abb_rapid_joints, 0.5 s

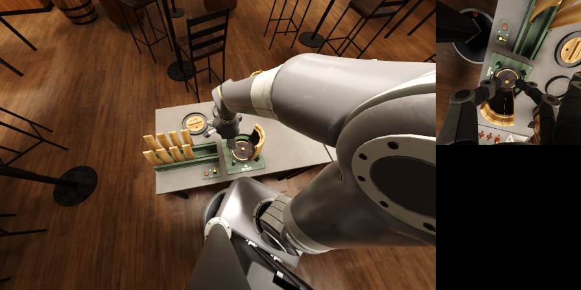R joints -72 6 -19 131 -13 52 -17, 284 296 305, 1 -3 -100, 56 83 -2, 28, tips 0 -27 176, 30 125 157, 0 24 178, -30 122 159. Torso joints 831. Base. Camera -7 185 918, 37 20 -91, 47 -88 0
MoveAbsJ [-72.2,5.6,-19.1,131.0,-12.9,52.1,-17.0], vmax, fine, tool0;
g_MoveTo 27.8;
Set_thumb [0.0,-26.6,175.5];
Set_index [30.3,124.7,157.0];
Set_middle [0.0,24.5,177.8];
Set_ring [-30.3,122.3,159.2];
Set_torso [830.9];
Set_base [0.0,0.0,0.0];

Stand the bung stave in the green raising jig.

MoveAbsJ [-85.2,15.3,-17.5,118.7,-8.9,55.2,6.0], vmax, fine, tool0;
g_MoveTo 28.3;
Set_thumb [0.0,-26.5,175.4];
Set_index [30.3,124.4,157.2];
Set_middle [0.0,24.6,177.7];
Set_ring [-30.3,125.5,156.0];
Set_base [-0.2,0.0,0.0];
